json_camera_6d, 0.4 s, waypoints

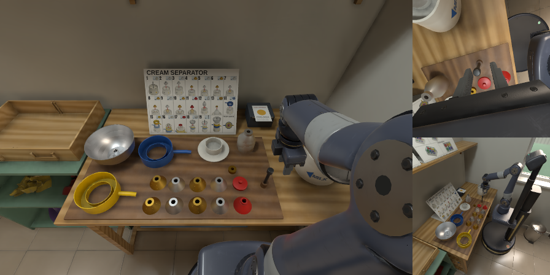R 244 86 591, 16 66 74, 1 74 -67, 38. Base. Head 0 48. Camera 680, 0 -67 -74
{"arm": {"position": [0.244, 0.086, 0.591], "rotation": [0.987, -0.115, -0.112, 0.011, 0.744, -0.668], "gripper": 0.038}, "base": [0.000, 0.000, 0.000], "head": [0.003, 0.837]}

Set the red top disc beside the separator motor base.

{"arm": {"position": [0.158, 0.121, 0.563], "rotation": [0.999, -0.030, -0.014, 0.012, 0.737, -0.675], "gripper": 0.038}, "base": [0.000, 0.000, 0.000], "head": [0.004, 0.837]}
